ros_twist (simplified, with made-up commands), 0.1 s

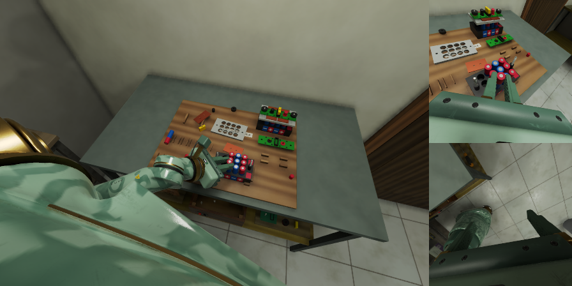R 355 -434 145, 0 0 -100, 0 -100 0, 110. L 375 153 102, 74 -38 -55, -46 -89 0, 17. Base. Head 32 55. Camera 118 39 608, 49 31 -82, 54 -84 0

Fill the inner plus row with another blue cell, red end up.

right_twist: {linear: {x: 0.000, y: 0.000, z: 0.000}, angular: {x: 0.00, y: 0.00, z: 0.00}}
right_gripper: {position: 0.110}
left_twist: {linear: {x: 0.000, y: -0.007, z: -0.022}, angular: {x: 0.00, y: 0.00, z: 0.00}}
left_gripper: {position: 0.000}
cmd_vel: {linear: {x: 0.000, y: 0.000}, angular: {z: 0.00}}
head: {pan: 0.00, tilt: 0.00}
